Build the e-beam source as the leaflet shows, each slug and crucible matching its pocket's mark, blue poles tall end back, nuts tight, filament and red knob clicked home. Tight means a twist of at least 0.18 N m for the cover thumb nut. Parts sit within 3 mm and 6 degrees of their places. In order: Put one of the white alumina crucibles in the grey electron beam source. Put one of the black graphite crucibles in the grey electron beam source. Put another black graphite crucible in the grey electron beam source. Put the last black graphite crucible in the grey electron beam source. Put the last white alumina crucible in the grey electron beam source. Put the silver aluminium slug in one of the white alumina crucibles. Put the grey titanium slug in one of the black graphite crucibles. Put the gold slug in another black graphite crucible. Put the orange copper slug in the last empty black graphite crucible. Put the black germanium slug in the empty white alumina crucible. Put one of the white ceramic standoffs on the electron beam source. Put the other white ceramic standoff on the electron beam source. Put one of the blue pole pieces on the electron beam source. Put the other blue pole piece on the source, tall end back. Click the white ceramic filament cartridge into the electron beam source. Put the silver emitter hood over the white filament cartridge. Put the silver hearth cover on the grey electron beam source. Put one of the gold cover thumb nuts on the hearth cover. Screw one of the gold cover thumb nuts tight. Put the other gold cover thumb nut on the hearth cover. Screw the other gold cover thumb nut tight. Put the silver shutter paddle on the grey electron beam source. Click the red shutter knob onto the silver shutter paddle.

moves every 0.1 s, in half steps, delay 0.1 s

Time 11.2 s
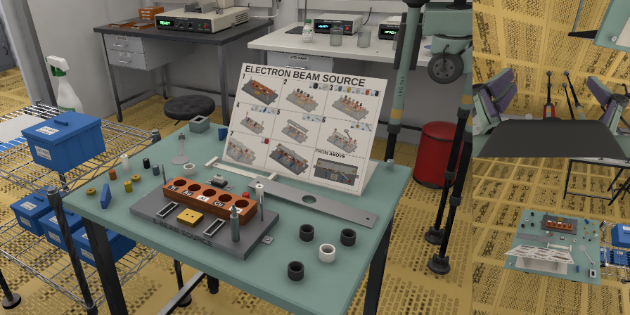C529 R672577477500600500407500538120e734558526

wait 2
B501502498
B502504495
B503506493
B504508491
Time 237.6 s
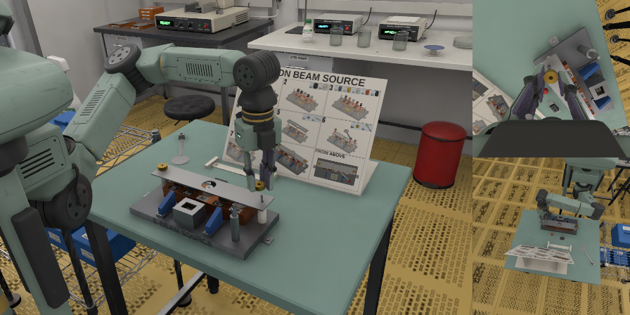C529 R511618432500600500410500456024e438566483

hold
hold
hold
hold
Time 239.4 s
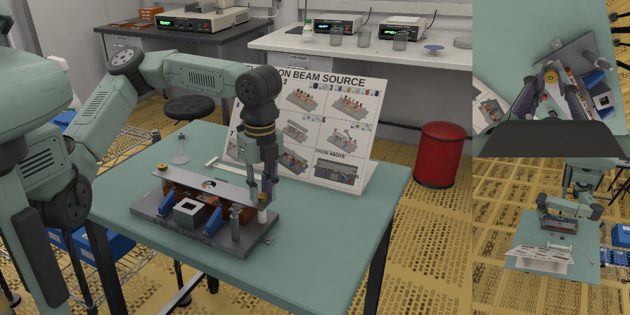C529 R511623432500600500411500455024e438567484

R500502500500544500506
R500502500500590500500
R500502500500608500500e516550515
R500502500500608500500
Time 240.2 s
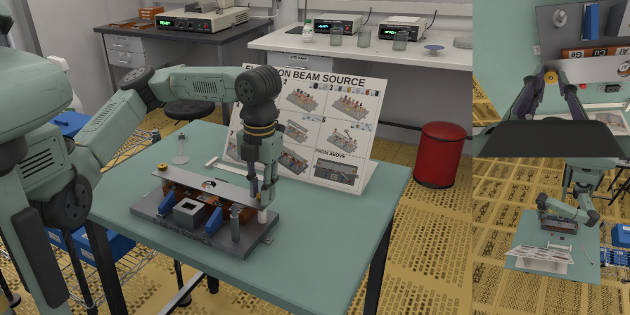C529 R511623432500600500435500576024e442580488

R500500498500612500500e498496500
R500500498500610502500
R500500498500608502500e500498500
R500500498500610500500e498496500
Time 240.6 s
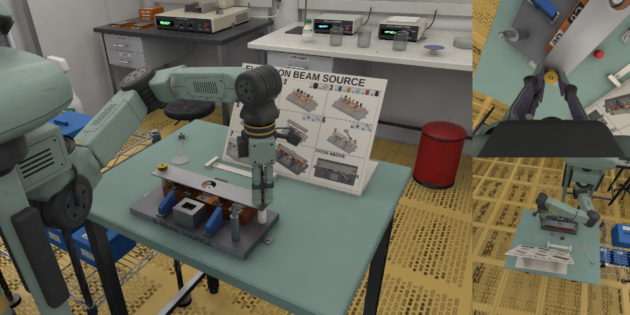C529 R511623432500600500511500599024e442580487

R498500498500608500500e496494499
R498500498500610500500e498498500
R498500498500610500500e502504500
R498500498500610502500e500498500
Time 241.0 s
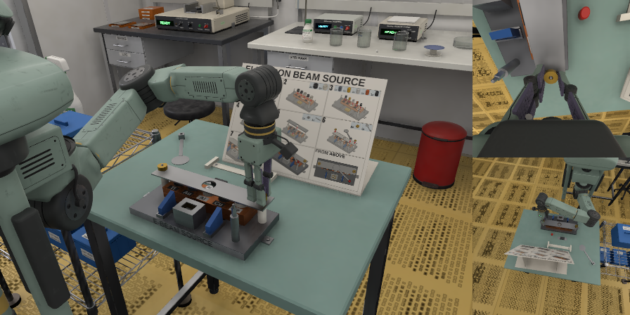C529 R511623432501600500573499568024e442579487

R498500498500610502500
R498500498500612500500e498496500
R498500498500612500500
R498500498500610500500e500498500
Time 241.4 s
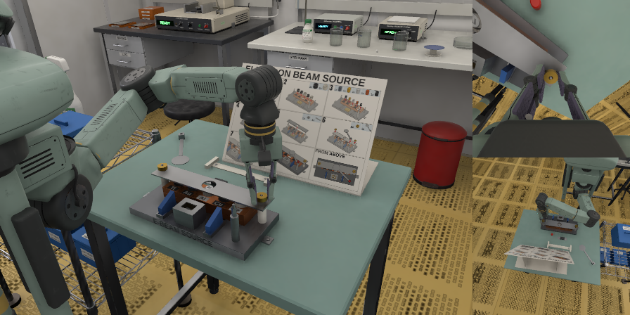C529 R511623432501600500600499494024e442580487

R498500500500610502500e500498500
R498500500500610502500e500500500
R498500500500608500500e500498498
R498500500500608500500
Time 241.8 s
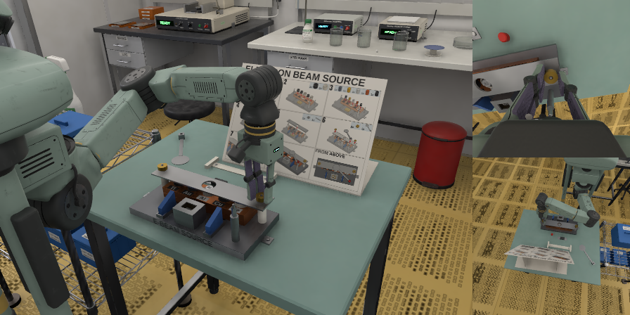C529 R511623432500600500564500423024e442580488

R498500500500608500500e500496498
R498500500500610500500
R498500500502610500500e508518501
R498500500502604500500
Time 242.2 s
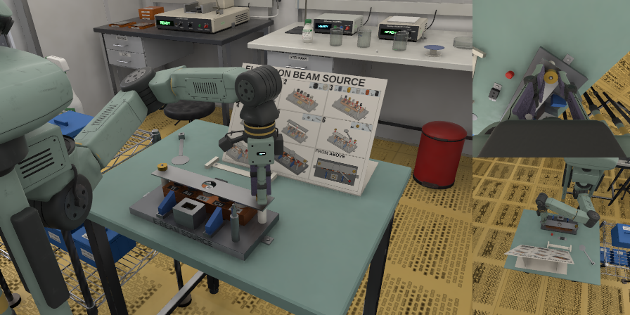C529 R511623432501600500489500401024e442581488

R498500500500564500500
hold
hold
hold
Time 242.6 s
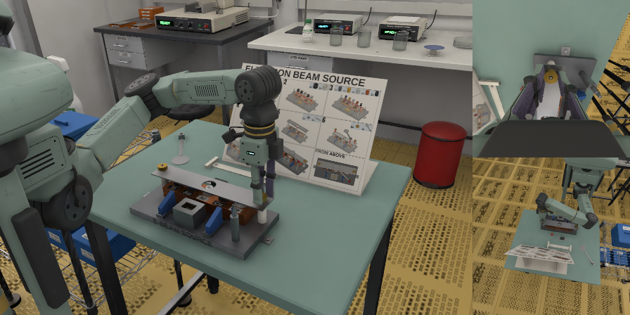C529 R511623432501600500452500412024e444585488

R500500500500500502510
R500500500500500502507
hold
hold
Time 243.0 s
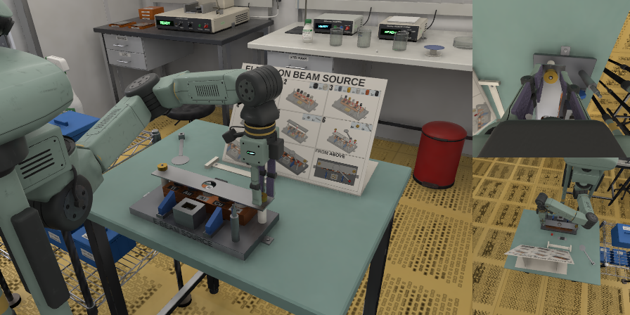C529 R511623432500600500451500413031e444585488

R500500500500476500500
R500500500500432500500
R498500500500402500500
R500500500500394500500
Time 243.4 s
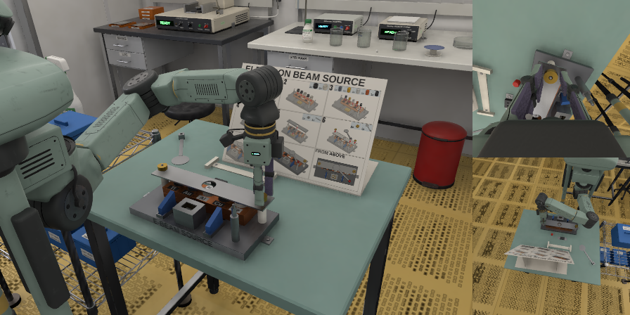C529 R511624432500600500482500402031e443583488

R500498502500394500500
R500500500500392500500
R500500500500392500500e482452489
R500500500500394500500e491476494
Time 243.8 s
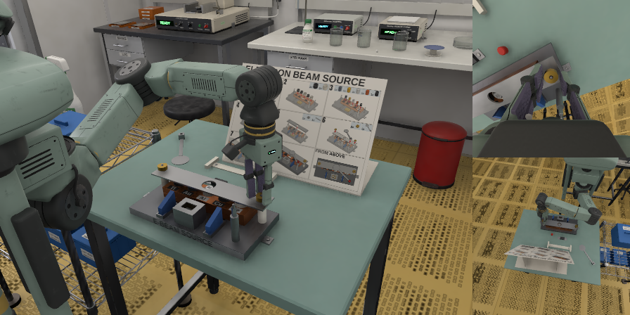C529 R511624431500600500566500425031e439572486

R500498500500394500500e496492499
R500500500500392500500e502506502
R500500500500392500500e498498500
R500500500500394500500e500504502
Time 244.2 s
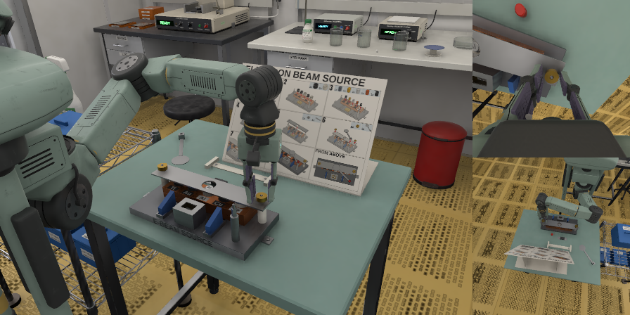C529 R511623432500600500599500486031e439572486

R500500500500394500500e498496500
R500500500500392500500e498496500
R500500500500394500500e498498500
R500500500500392500500e500500500
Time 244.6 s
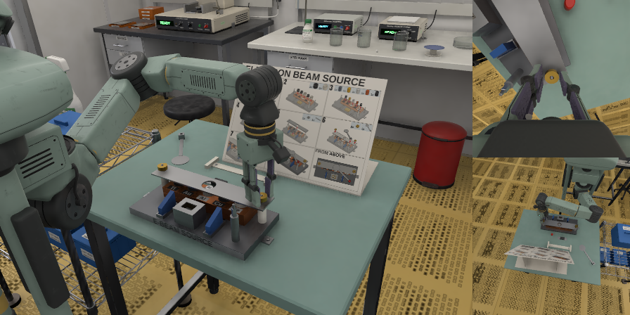C529 R511623432500600500580500560031e439571485

R500500500500390500500e500500500
R500500500500392500500e500500500
R500500500500394500500e500502500
R500500500500394500500e500500500
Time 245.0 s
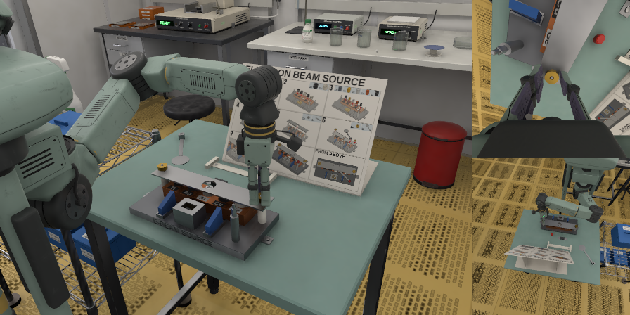C529 R511623432500600500510500599031e439571485

R500500500500394500500e500500500
R500500500500394500500e500500500
R500500500500394500500e502502500
R500500500500394500500e500500500
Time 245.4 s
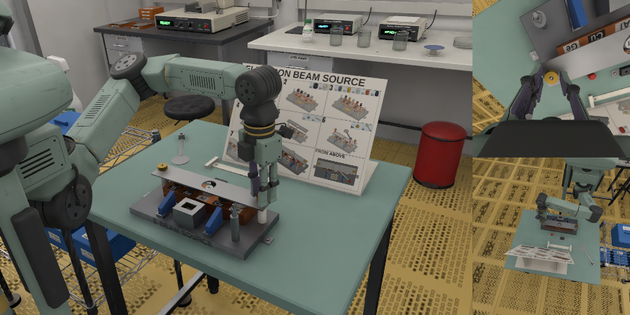C529 R511623432500600500436500577031e438571486

R500500500500392500500e500500500
R500500500500392500500e500500500
R500500500500418500500e506512503
R500500500500460500500
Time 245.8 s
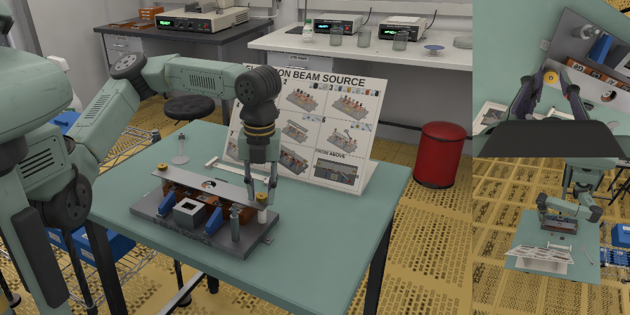C529 R511623432500600500400500510031e438571486

hold
hold
R500500500500500500490
hold
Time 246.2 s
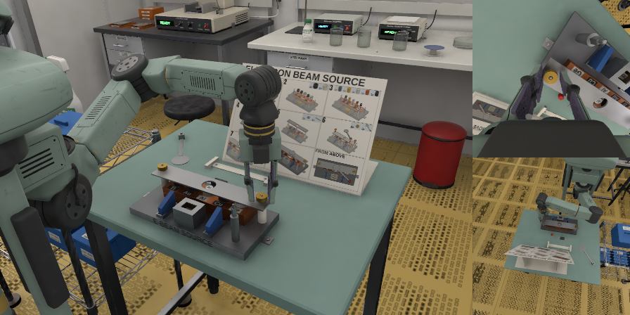C529 R511623432500600500400500499031e439572486

hold
hold
hold
hold
R500500500500524500496
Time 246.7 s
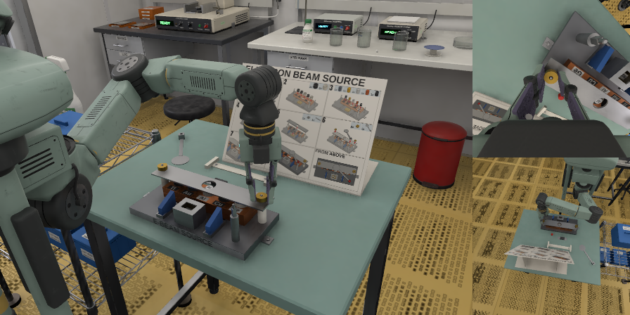C529 R511623432500600500400500499024e439572486

R500500500500568500500
R500500500500600500500e517544509
R500500500500608500500
R500500500500610500500e506516503
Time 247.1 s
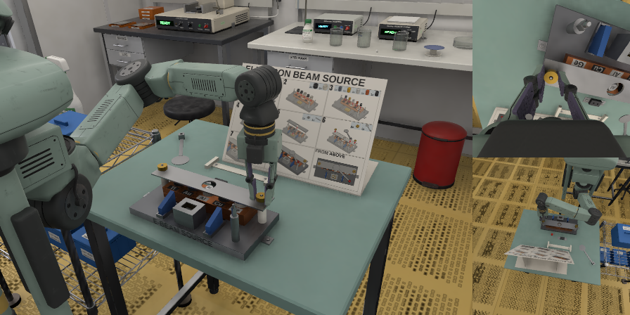C529 R511623432500600500413500550024e442580487

R500500500500610500500e502504500
R500500500500610500500e502504500
R500500500500610500500e500500500
R500500498500610500500
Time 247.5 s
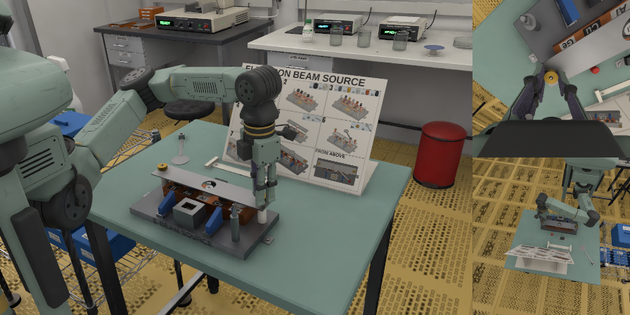C529 R511623432500600500477500597024e442580488

R500500498500612500500e500496498
R498500498500608500500
R498500498500608500500e498496500
R498500498500610500500e500498500
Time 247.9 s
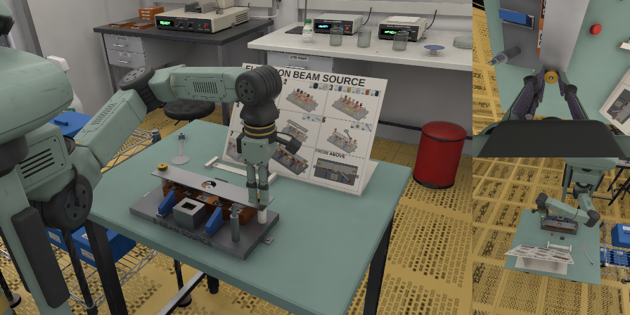C529 R511623432500600500546500589024e442581488

R498500498500610500500e498490498
R498500498500610502500e502498498
R498500498500610502500e502504500
R498500498500612500500e500500500
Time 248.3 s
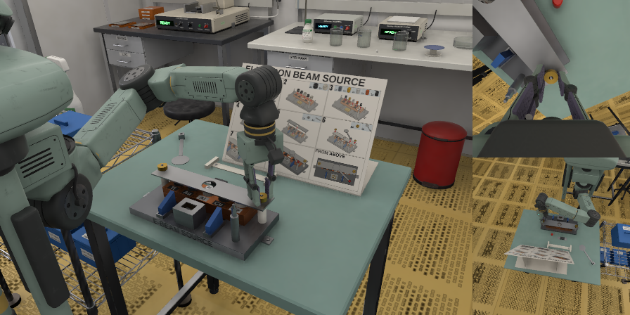C529 R511624432500600500598500518024e442580488

R498500498500612500500
R498500498500608500500e500496498
R498498498500608502500
R498498500500610500500e498496500
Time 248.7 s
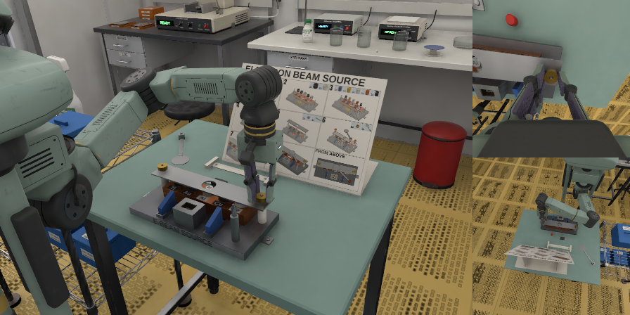C529 R511624432500600500585500448024e442580488

R498498500500608500500e498498500
R498498500500610500500e496490497
R498498500500608502500e502498498
R498498500500612500500
